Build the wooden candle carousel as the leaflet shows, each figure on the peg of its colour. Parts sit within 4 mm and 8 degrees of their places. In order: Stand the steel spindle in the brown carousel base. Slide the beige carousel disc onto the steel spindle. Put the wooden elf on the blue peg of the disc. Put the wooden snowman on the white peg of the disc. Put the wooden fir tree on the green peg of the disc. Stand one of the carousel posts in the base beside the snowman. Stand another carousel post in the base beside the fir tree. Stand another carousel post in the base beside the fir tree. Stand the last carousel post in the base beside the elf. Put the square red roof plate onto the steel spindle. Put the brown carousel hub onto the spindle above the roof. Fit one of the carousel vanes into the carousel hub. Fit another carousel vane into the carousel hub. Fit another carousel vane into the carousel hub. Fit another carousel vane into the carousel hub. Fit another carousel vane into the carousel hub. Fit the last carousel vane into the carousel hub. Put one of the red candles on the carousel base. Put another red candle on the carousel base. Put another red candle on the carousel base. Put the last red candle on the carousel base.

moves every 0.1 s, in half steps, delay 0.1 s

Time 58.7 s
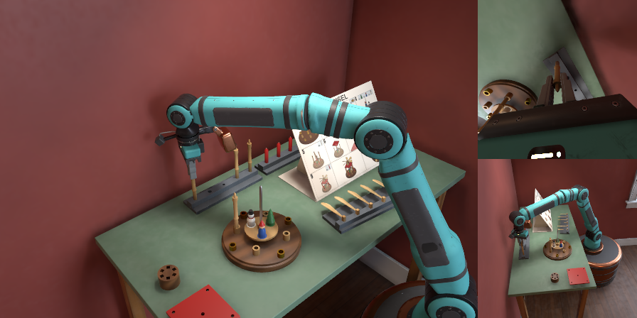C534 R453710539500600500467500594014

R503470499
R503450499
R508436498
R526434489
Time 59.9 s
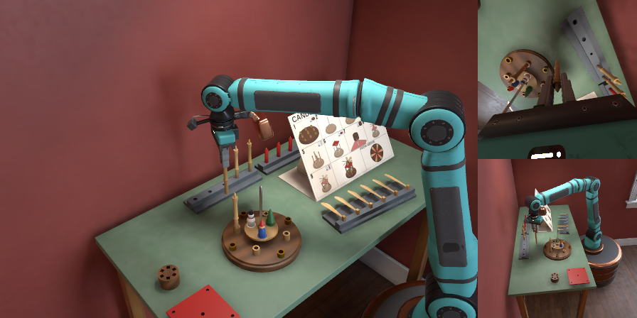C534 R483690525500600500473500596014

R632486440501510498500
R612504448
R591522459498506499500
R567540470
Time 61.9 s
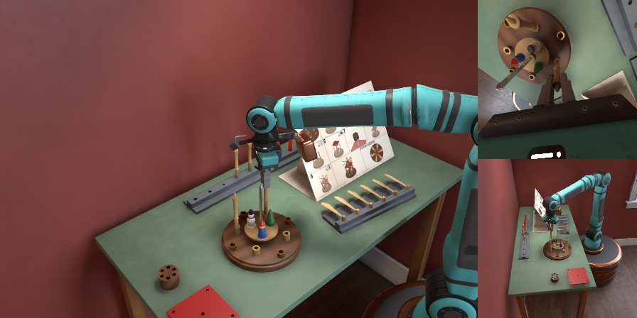C534 R510701513501600500479500598014

R503526499
R503522499
R503514499
hold
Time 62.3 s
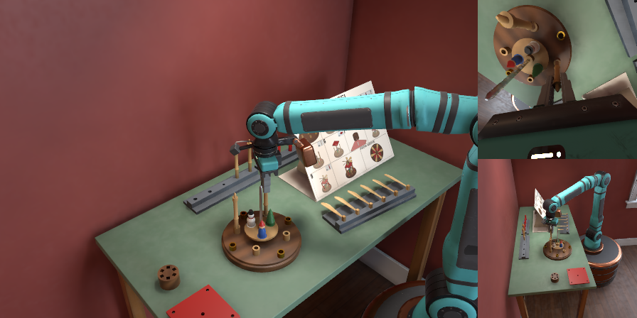C534 R510706513501600500479500598014

hold
hold
hold
hold
hold
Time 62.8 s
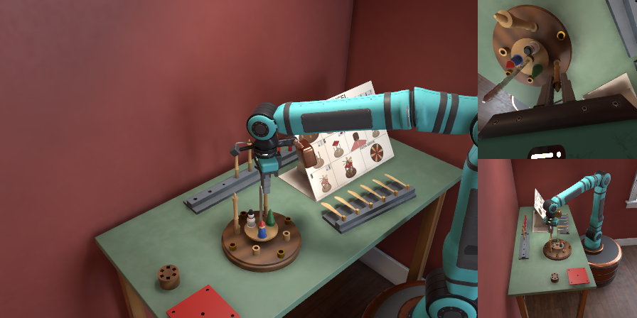C534 R510706513501600500479500598014

hold
hold
hold
hold
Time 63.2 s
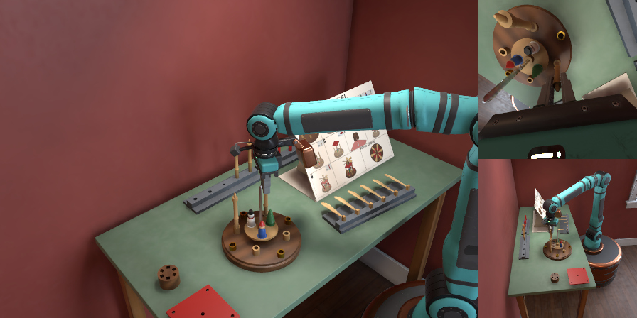C534 R510706513501600500479500598014

hold
hold
R503500499500500500516
hold
hold
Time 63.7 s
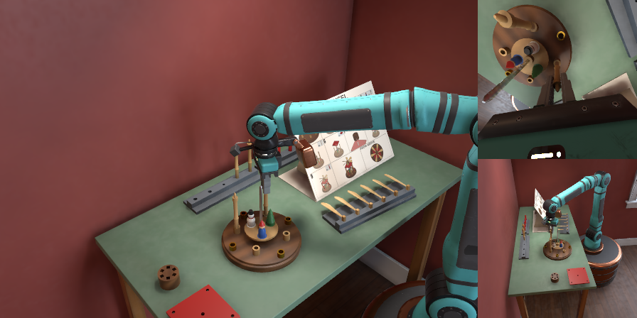C534 R510706513501600500479500598015

hold
R503496499
R502486501
R502472501
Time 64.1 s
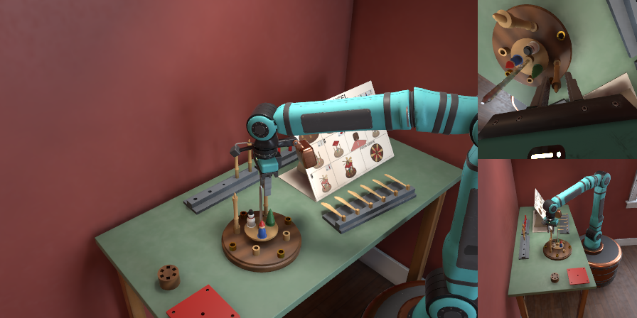C534 R510707513501600500479500598030

R502446501
R502426501
R499416509
R496422521
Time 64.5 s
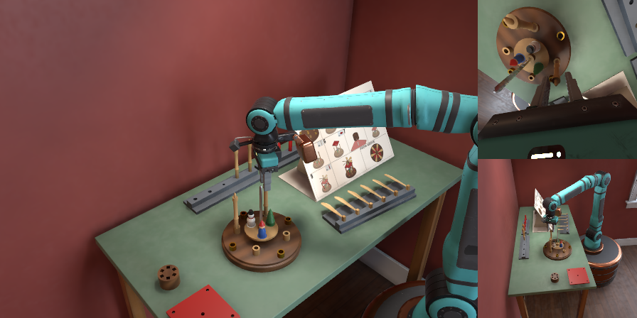C534 R510700513501600500479500598030

R486428551
R477430580
R464436610500508500500
R457446629500516500500
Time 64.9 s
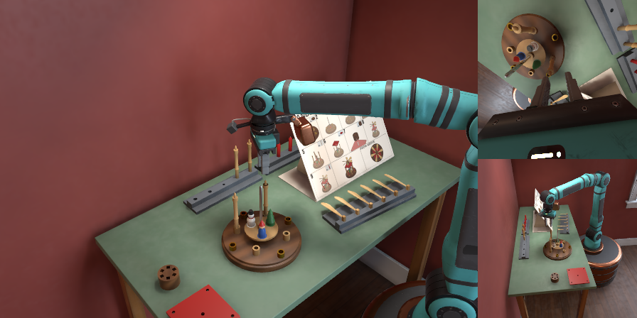C534 R508689519501600500479500598030

R449468641502524501500
R443492647502528501503
R440516647502528501500
R439534642502526501500
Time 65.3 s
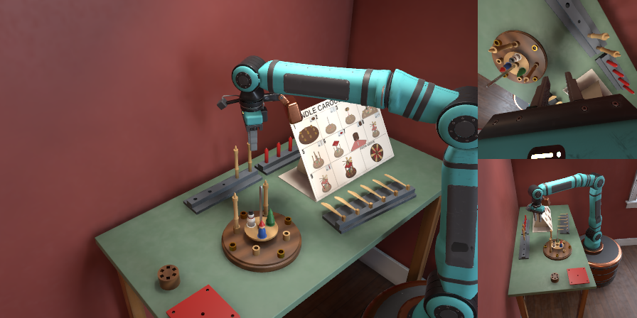C534 R501682540501600500489500599033

R444544628502518501500
R450548611
R465552580
R478556552
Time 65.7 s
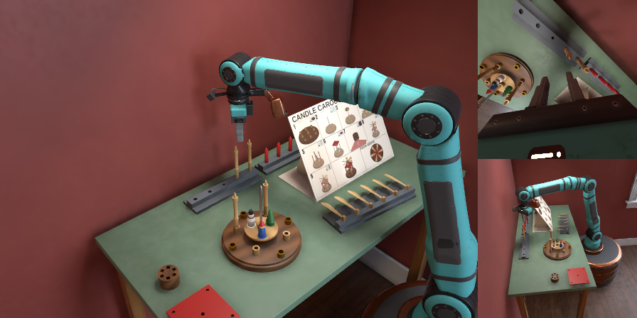C534 R491688561501600500501500600033

R491550525
R498538511
R501522503
hold
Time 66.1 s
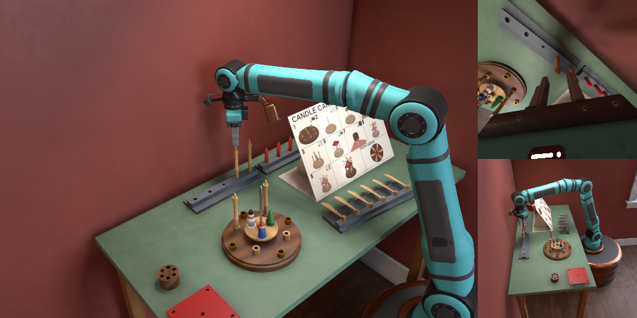C534 R488697567500600500501500600033

hold
hold
hold
R502512501
R502528501
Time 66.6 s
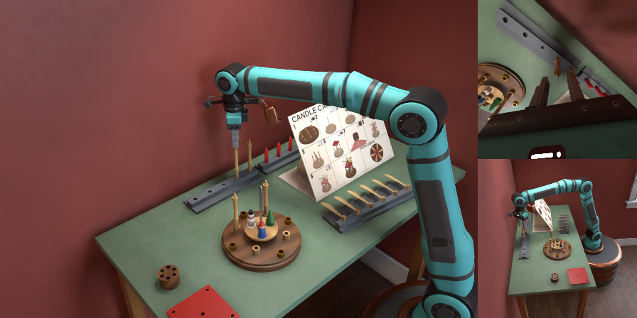C534 R488698567500600500501500600033

R502548501
R502558501
R503552499
R503540499
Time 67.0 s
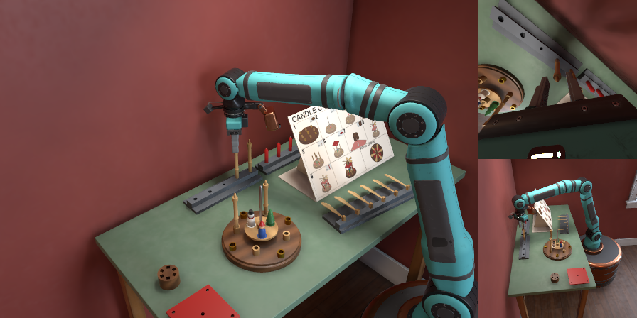C534 R488705567500600500501500600033

R503522499
hold
hold
hold
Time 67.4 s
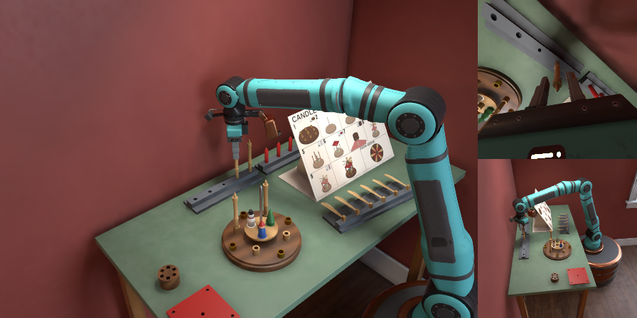C534 R488710567500600500501500600033

R503496499499500502467
hold
hold
hold
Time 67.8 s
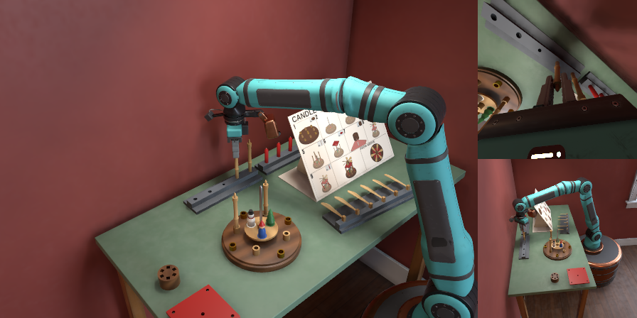C534 R488710567500600500501500600014

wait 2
R500484500
R501468498
R502448497
R509432489
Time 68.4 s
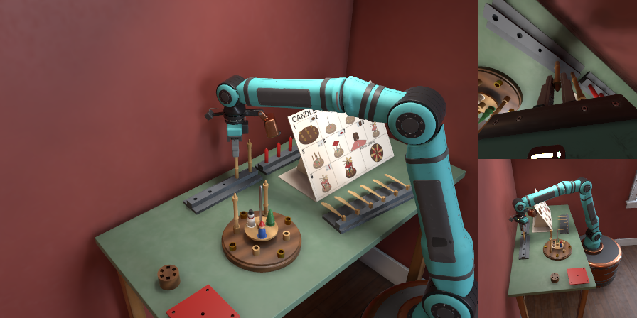C534 R488709567500600500501500600014

R522416469
R537406443
R556402413
R568408391
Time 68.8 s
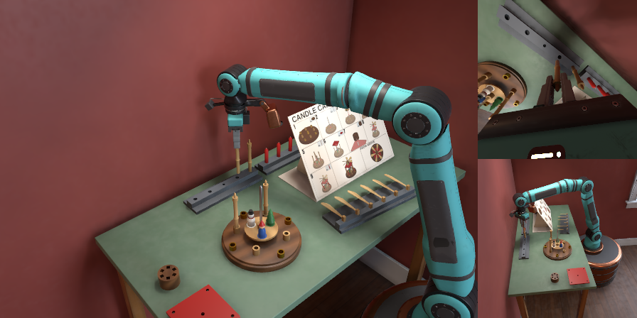C534 R490697564500600500501500600014

R579422375
R584438363
R586456356
R586470353498496499500
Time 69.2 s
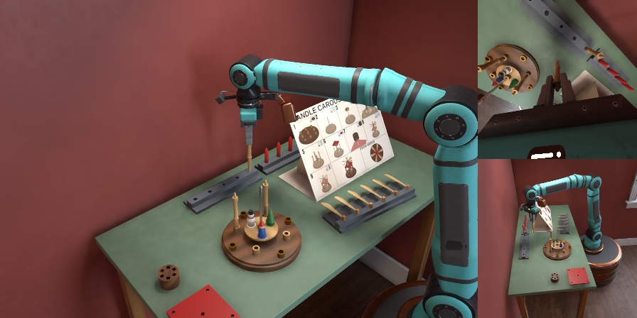C534 R501685546499600500501500600014

R583482349498482499500
R577494347498466499500
R569512345498454499500
R561532347498448499500
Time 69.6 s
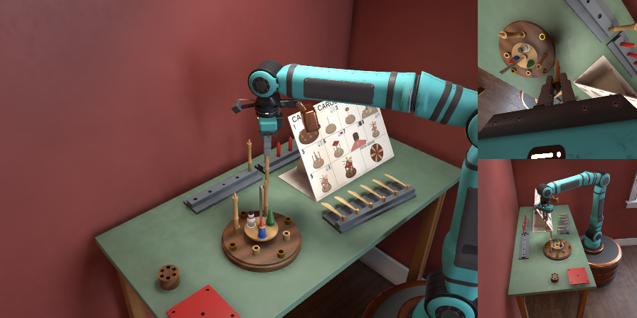C534 R514681522500600500494500600014

R549554358498452499500
R539566373498460499500
R529570400498474499500
R520566425
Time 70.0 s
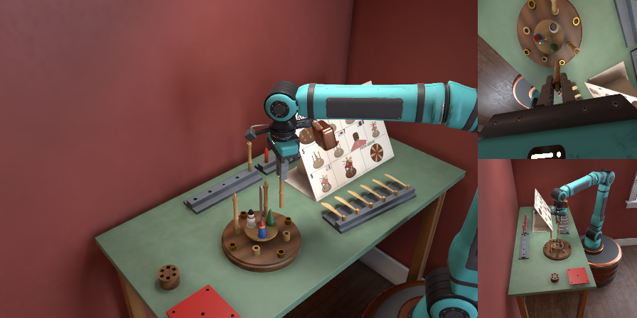C534 R522688500500600500469500595014

R512554455
R508538477
R505522492
hold
